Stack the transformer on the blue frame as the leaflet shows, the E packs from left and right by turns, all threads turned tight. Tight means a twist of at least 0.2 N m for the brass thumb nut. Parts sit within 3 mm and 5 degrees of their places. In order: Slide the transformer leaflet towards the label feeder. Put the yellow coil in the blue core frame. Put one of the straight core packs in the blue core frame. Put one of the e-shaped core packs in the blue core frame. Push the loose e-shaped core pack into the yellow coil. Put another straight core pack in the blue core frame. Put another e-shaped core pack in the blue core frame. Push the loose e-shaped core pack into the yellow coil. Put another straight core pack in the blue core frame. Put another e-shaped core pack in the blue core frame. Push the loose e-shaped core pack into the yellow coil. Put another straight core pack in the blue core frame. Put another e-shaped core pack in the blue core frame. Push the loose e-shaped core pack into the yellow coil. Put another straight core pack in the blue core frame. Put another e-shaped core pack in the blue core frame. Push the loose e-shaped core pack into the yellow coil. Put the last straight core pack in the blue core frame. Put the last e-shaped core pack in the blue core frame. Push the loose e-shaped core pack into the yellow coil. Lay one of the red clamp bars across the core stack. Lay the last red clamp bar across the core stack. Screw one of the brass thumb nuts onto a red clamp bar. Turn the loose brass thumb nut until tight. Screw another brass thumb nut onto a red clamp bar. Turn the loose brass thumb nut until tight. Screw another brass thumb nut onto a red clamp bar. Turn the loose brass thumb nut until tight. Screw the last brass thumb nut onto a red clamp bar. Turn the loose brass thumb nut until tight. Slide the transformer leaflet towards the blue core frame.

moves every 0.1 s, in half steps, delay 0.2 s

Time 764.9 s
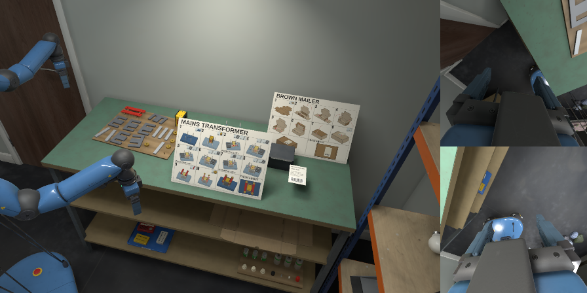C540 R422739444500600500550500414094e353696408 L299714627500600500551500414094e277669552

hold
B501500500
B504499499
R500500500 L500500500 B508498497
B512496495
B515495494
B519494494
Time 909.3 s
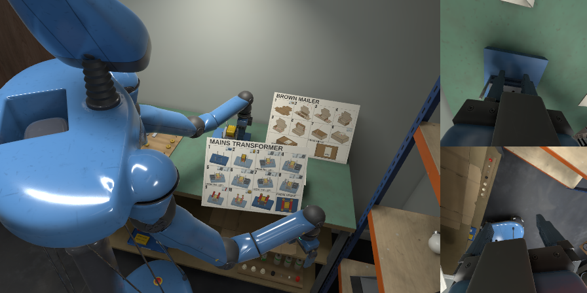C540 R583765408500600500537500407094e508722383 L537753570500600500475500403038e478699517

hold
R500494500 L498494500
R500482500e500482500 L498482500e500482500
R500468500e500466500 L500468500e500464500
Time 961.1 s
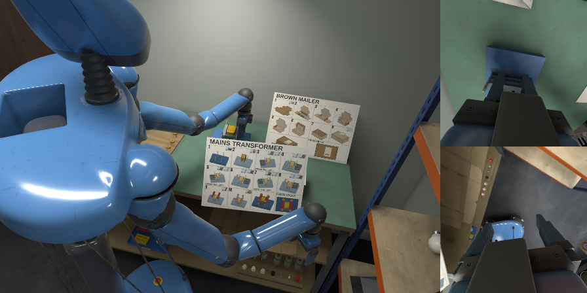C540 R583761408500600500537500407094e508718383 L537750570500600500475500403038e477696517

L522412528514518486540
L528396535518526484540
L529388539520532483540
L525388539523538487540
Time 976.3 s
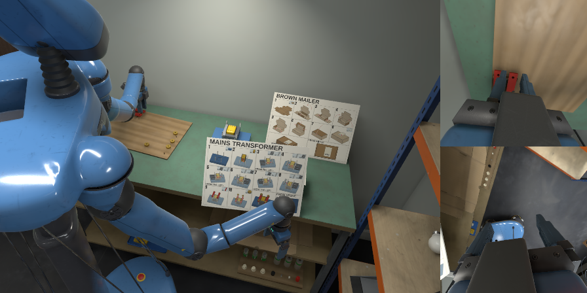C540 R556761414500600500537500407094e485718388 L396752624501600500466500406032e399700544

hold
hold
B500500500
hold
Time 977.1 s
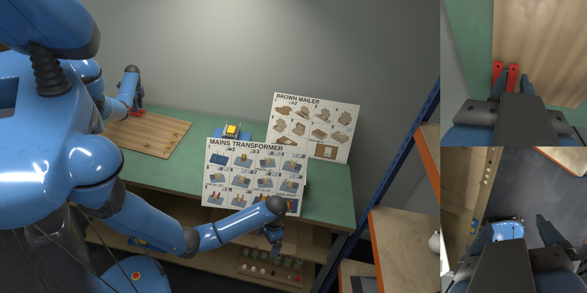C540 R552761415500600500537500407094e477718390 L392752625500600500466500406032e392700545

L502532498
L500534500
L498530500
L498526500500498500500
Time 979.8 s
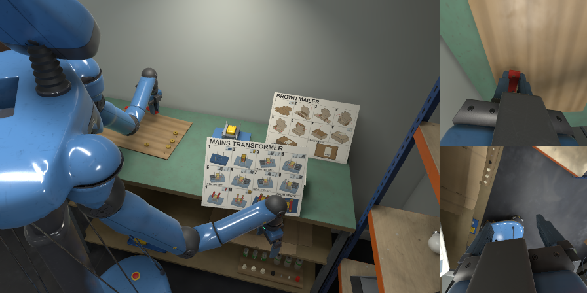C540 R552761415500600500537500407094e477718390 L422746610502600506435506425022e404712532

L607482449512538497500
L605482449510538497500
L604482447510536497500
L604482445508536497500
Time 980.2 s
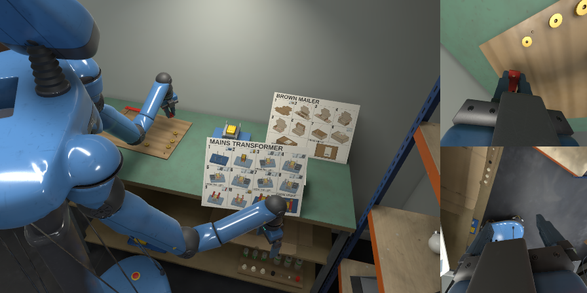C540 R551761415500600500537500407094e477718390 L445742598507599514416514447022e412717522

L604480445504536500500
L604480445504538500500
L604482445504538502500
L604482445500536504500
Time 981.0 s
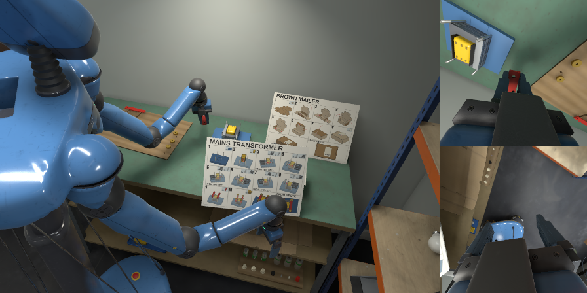C540 R552761415500600500537500407094e477718390 L491735573515598513401515501022e432713515

L555512469498520504500
L526520483498510502500
L507518495498504500500
L498512500
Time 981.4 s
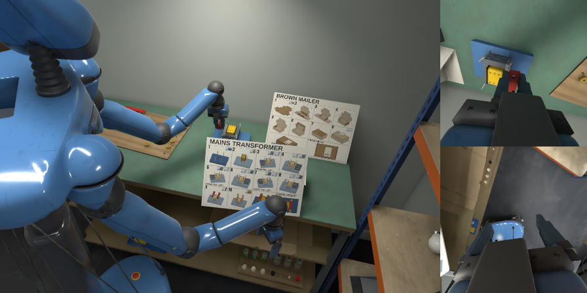C540 R552761415500600500537500407094e477718390 L509735563512599509403509523022e443706514

L498506500500500502500
hold
hold
hold
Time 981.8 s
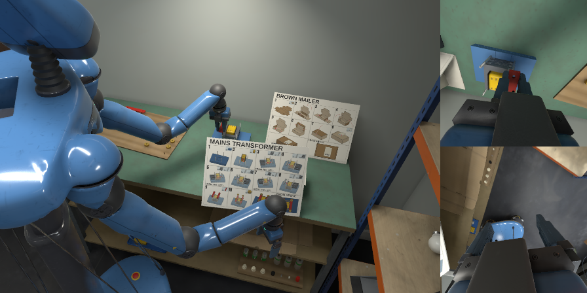C540 R551761415500600500537500407094e477718390 L510738563511599508403509525022e443706513

hold
L498500500
hold
hold
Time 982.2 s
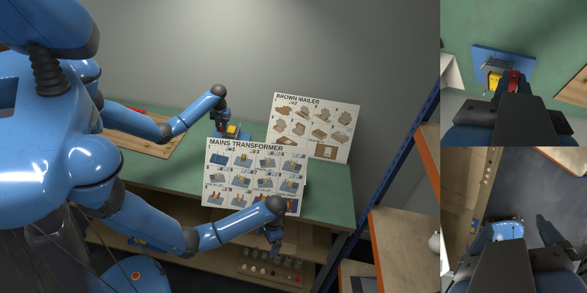C540 R552761415500600500537500407094e477718390 L510738563511599508403508525022e443706513

hold
L504496503502500498500
L507498507504500498500
L505504505
L502512502
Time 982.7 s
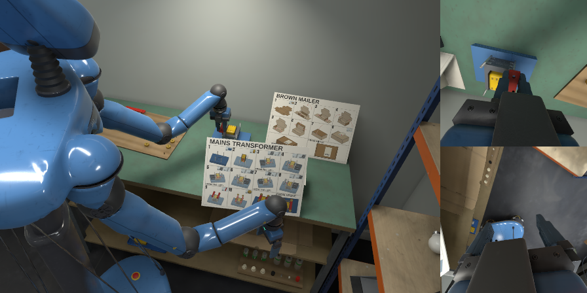C540 R552761415500600500537500407094e477718390 L511738563511599509404509525022e443706513

L500514500
L500510500
L500504502
L502502502
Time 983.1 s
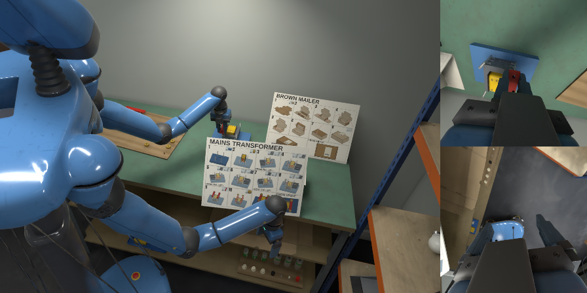C540 R552761415500600500537500407094e477718390 L511741564511599509404509525022e443706513

L504500503
L506498503
L502502502502498504500
L500506500505498509500
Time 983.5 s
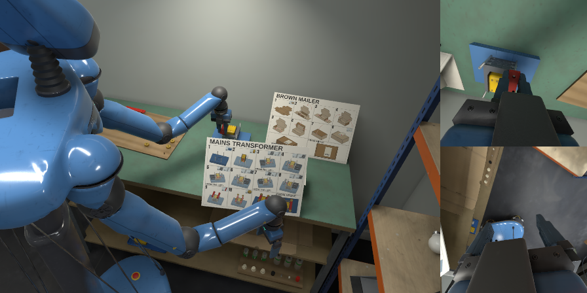C540 R551761415500600500537500407094e477718390 L512741564511599509403509525022e443706513

L498510500505498511500
L498506500503498510500
L498502500498500504500
L498500500496502500500
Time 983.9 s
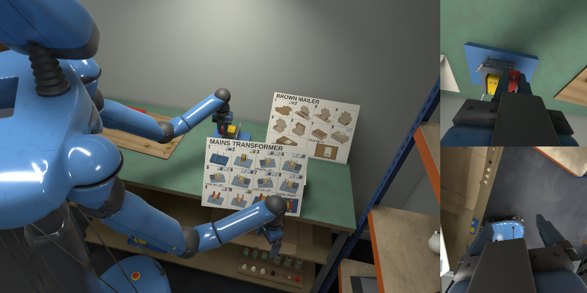C540 R552761415500600500537500407094e477718390 L512743564504599512403502523022e445704513

L498500500496504500500
L500500500496504502500
L500504500492502503500
L500508498490498501500
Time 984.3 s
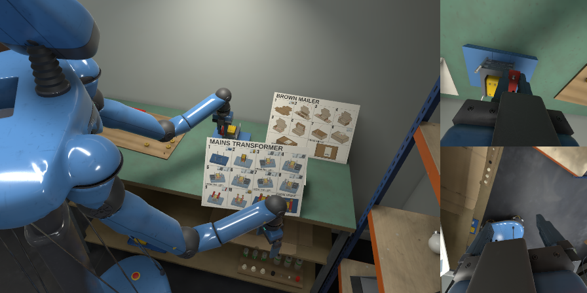C540 R551761415500600500537500407094e477718390 L512744564503600509403500525022e446703514

L500510498492498501500
L498510498494498501500
L498506498
L498502500500500500500
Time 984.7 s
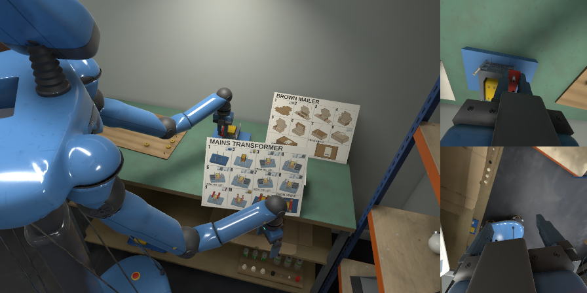C540 R552761415500600500537500407094e477718390 L512746564501600502403501525022e447700516

L500500500
L502502500
hold
L500500500
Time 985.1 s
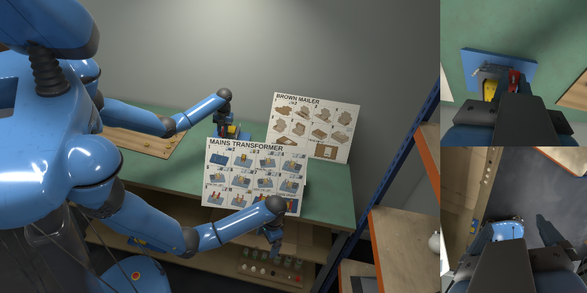C540 R551761415500600500537500407094e477718390 L512746564501600501403501524022e447700516

hold
hold
L500502500500500500510
L500502500500500500508
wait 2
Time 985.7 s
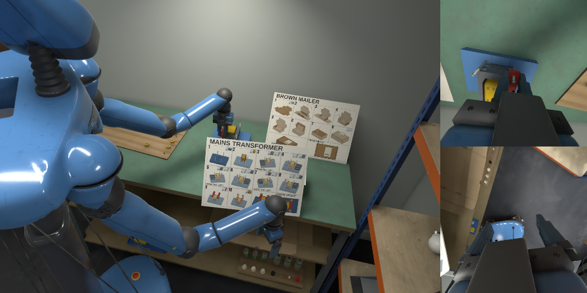C540 R551761415500600500537500407094e477718390 L512746564501600501403500524022e448700516

hold
hold
L498486500
L498462500
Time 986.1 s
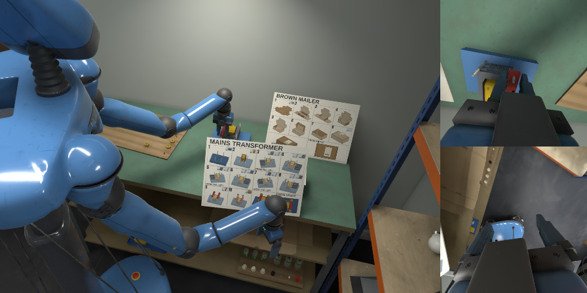C540 R551761415500600500537500407094e477718390 L512747564501600501403501524030e448700516

L493444505503498496500
L480440515509492489500
L454456532510482487500
L425480549510472487500
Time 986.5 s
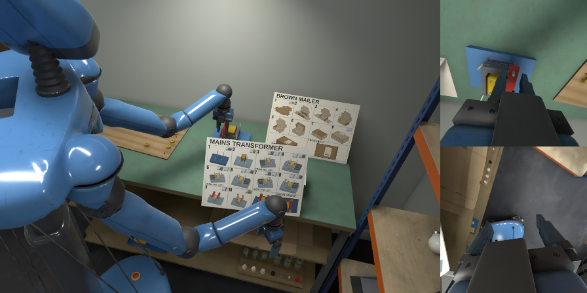C540 R552761415500600500537500407094e477718390 L511740565502600503403502524030e447700517

L409498560507466489500
L403504562505466491500
L403504560505466491500
L403502560505464491500
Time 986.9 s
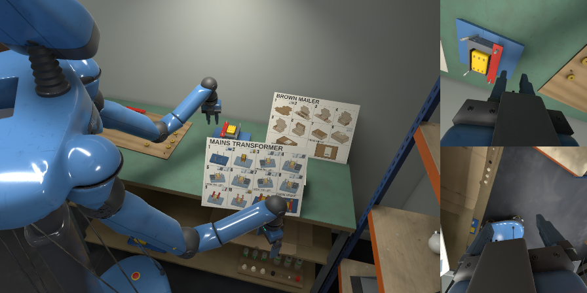C540 R551761415500600500537500407094e477718390 L497734574511599511401510505030e437708518

L405500560503464494500
L402502558500466498500
L402502558498466498500
L400502559498466498500
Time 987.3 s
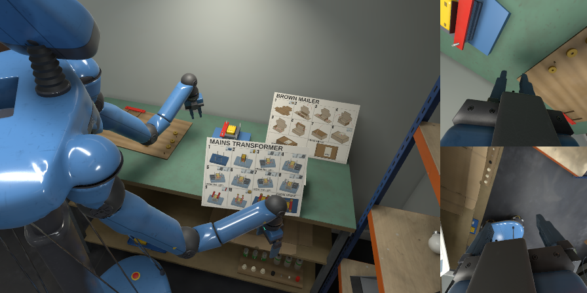C540 R552761415500600500537500407094e477718390 L475734588513598518404517479030e425713520

L400502559498466500500
L402502556494464503500
L402502556492464503500
L400502557490466501500
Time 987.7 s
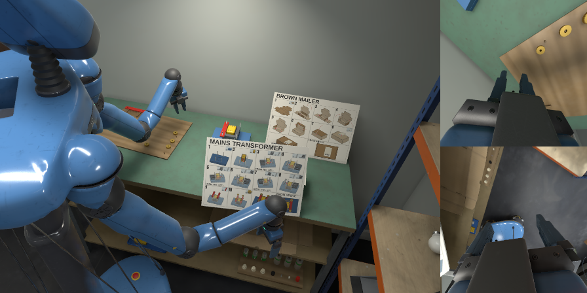C540 R551761415500600500537500407094e477718390 L456735599511598519411518457030e416713526

L400502555490466501500
L402502554488466501500
L402502554486464502500
L402500554488464501500
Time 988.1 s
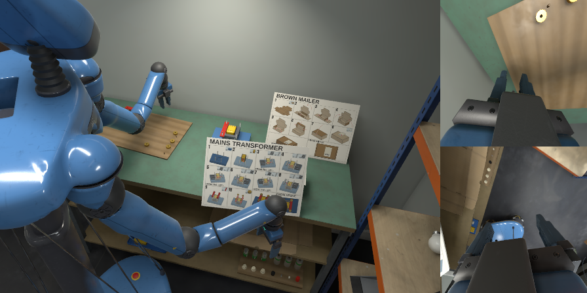C540 R552761415500600500537500407094e477718390 L431736613504599513428512432030e408708535

L402500554490466503500
L402502554490466503500
L415500549492470501500
L436500536496476500500
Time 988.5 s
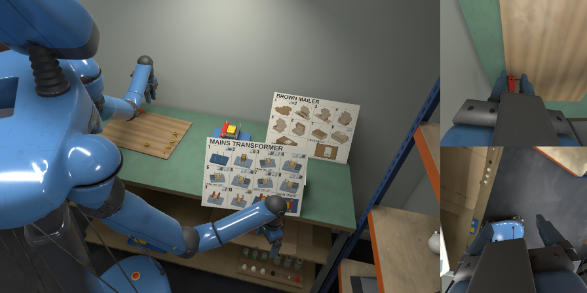C540 R551761415500600500537500407094e477718390 L410736626501600504449504414030e400698546

L462500523500486500500
L485498510
hold
hold
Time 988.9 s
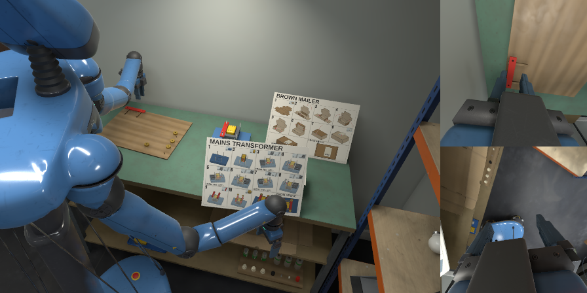C540 R551761415500600500537500407094e477718390 L395737634500600499466500406030e393686555

hold
hold
hold
R500510500e500510500 L500510498e500510500
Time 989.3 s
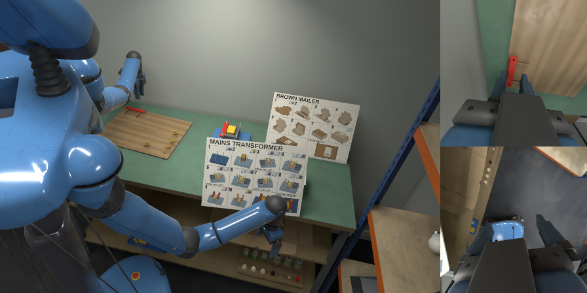C540 R552761415500600500537500407094e477718390 L395737634500600500466500406030e393686555

R500526500e500526500 L500526498e500528500
R500540500e498540500 L500540500e500538500
R500548500e498544500 L500546502e500542500
R500550500e498544500 L500548500e500542500
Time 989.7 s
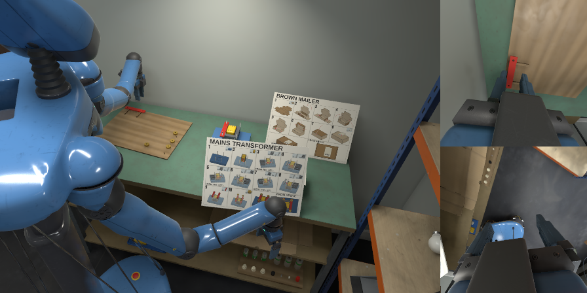C540 R551764415500600500537500407094e477721390 L395740634500600500466500406030e393689554

R498542500e500542500 L500544498e500542500
R500528498e502540500 L500530500e500538502
R500512498e502524500 Le500522502
hold
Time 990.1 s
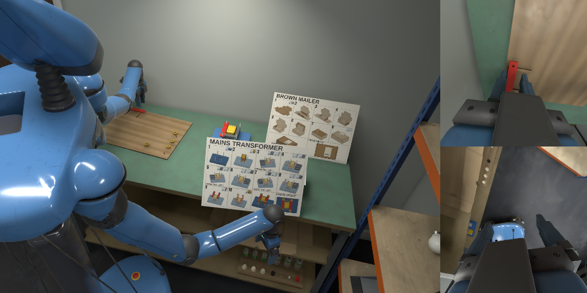C540 R551775415500600500537500407094e477731390 L395750634500600500466500406030e393698554

hold
hold
hold
L502518498500498500500
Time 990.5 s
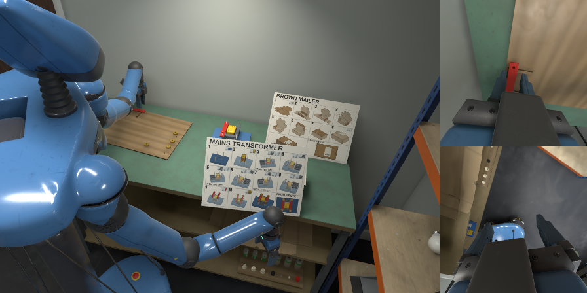C540 R552776415500600500537500407094e477734390 L395751634500600500466500406030e393701555

L506534497
L506536497
L502530500
L500528500
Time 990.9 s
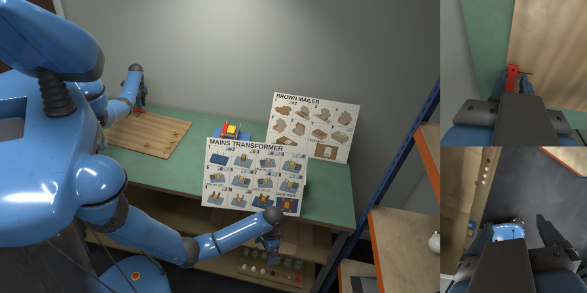C540 R551776415500600500537500407094e477734390 L395755634500600500466500406030e393702554

L500522500
L500512500
hold
hold
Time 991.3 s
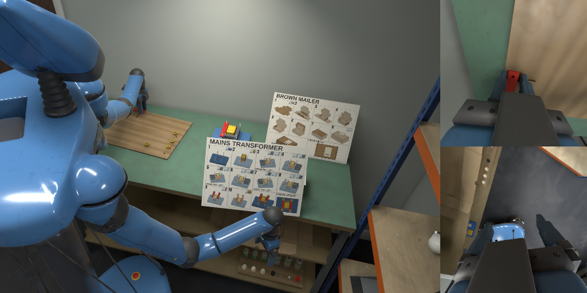C540 R551776415500600500537500407094e477734390 L396762634500600500466500406030e393702554

L500500498500498500470
hold
hold
hold
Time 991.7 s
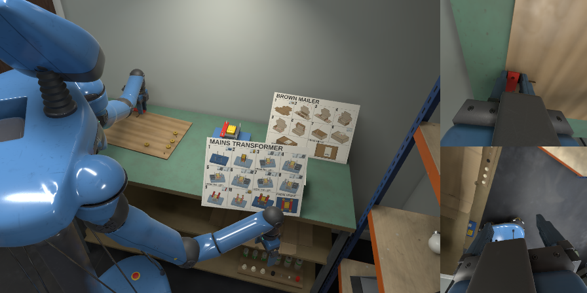C540 R551776415500600500537500407094e477734390 L396762634500600500467500406030e393702554

hold
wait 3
L502472500500502502500
L508446497
L529444486508510501500
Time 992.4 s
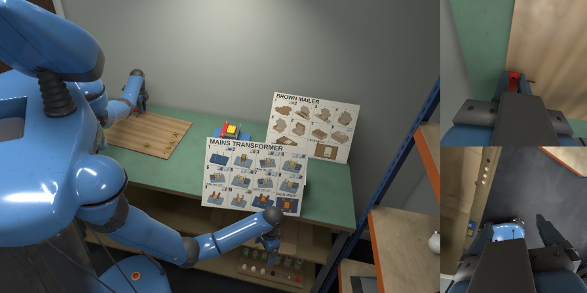C540 R551776415500600500537500407094e477734390 L396762634500600500467500406022e393702554

L555454471514518500500
L583466456516526500500
L602478445514532500500
L610484440514534500500
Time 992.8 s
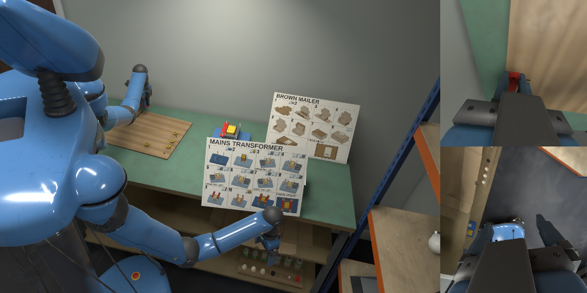C540 R551776415500600500537500407094e477734390 L405750630500600508458507410022e397709549

L612484442514534500500
L612484440514536498500
L612484440514536498500
L612484440514534498500
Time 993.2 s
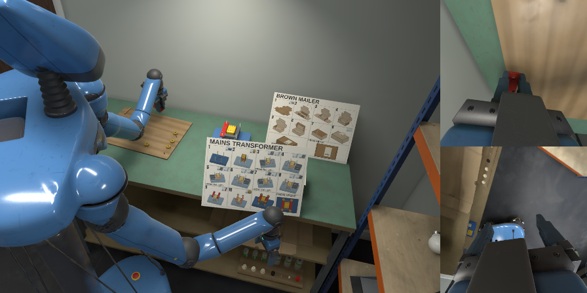C540 R552776415500600500537500407094e477733390 L429747617503598519436516425022e407721537

L614482440514534498500
L614482440510534499500
L611484438506534501500
L611484438506536501500
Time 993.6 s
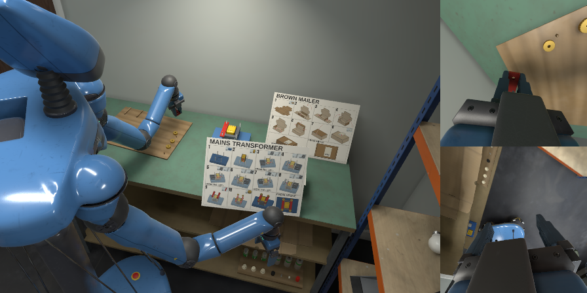C540 R551776415500600500537500407094e477733390 L454743603510596527419524447022e416727527

L611482438506536499500
L609482438502534502500
L609482436501532506500
L611484436499534508500
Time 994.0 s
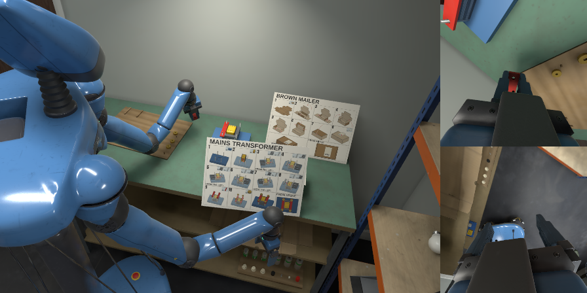C540 R551776415500600500537500407094e477734390 L478740590517595527408525471022e426727521

L611484436501534506500
L609482434499534508500
L607482435495534513500
L605482437495534513500
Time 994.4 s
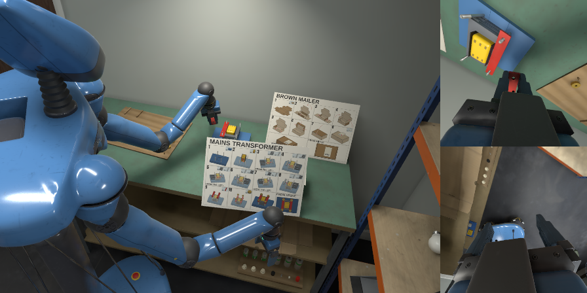C540 R552776415500600500537500407094e477734390 L503737575517596523402519496022e439722518

L599486440495532513500
L575500453498524514500
L547514470500514516500
L522520485502508516500
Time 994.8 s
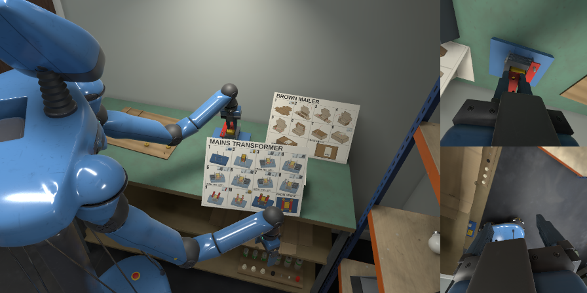C540 R552776415500600500537500407094e477734390 L526734561511598515402508520022e454709515

L505516495500502514500
L496512500497498512500
L494506501495498513500
L496502498497500510500
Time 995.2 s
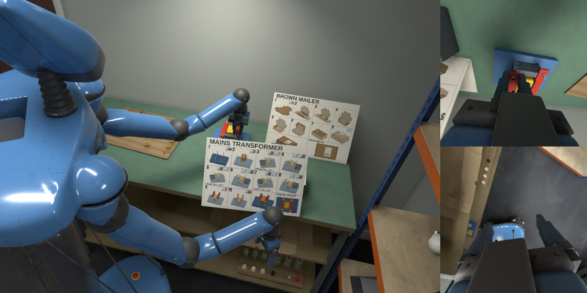C540 R552776415500600500537500407094e477734390 L530738558501599515403497525022e461700513

hold
hold
L498498500
hold
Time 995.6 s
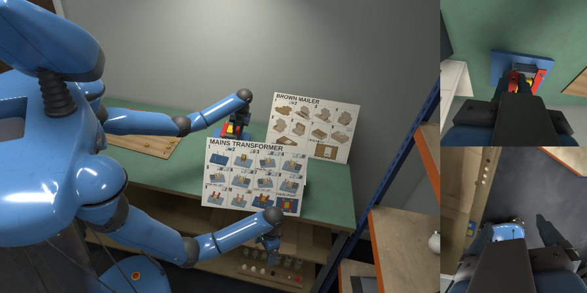C540 R552776415500600500537500407094e477734390 L530739558494599513403491524022e464696514

hold
hold
L500504500500500500500
L500510500498500500500
L500512500
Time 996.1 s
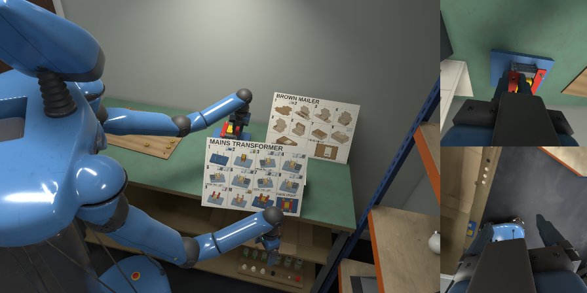C540 R552776415500600500537500407094e477734390 L529739558494599513403491524022e464696514

L500510500
L498506502
L496502502
L497498504
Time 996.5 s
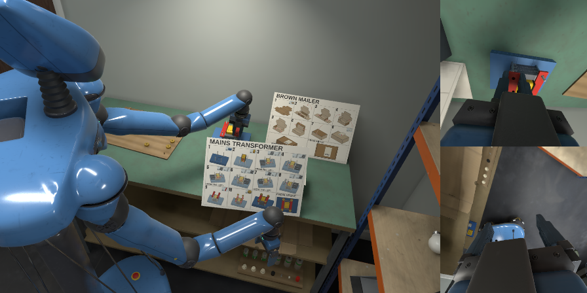C540 R552776415500600500537500407094e477733390 L530741559494599512403491524022e464696514

L497498504
L498502502500498496500
L498506500499498490500
L500508500499498488500
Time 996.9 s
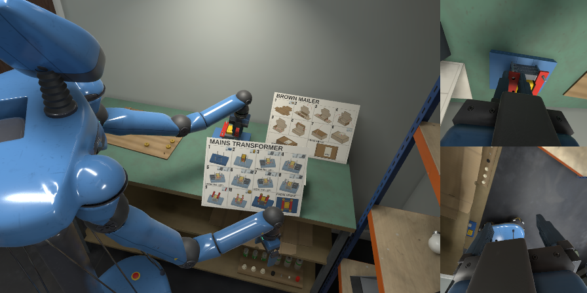C540 R552776415500600500536500407094e477734390 L529742559494599511403492525022e463696514

L500508500499498492500
L500504500498500496500
L500502500496502498500
L500502500494504501500
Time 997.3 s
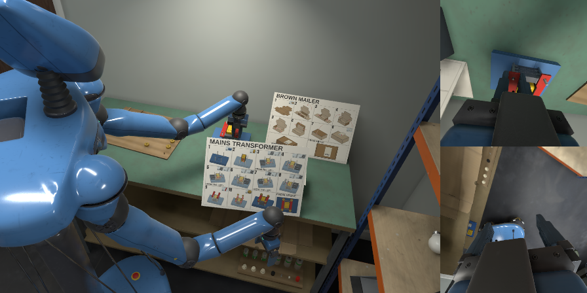C540 R551776415500600500537500407094e477734390 L529743559501600510403499523022e461700514

L500504500494506503500
L500508500490502503500
L500506500488498503500
L498506498492498501500
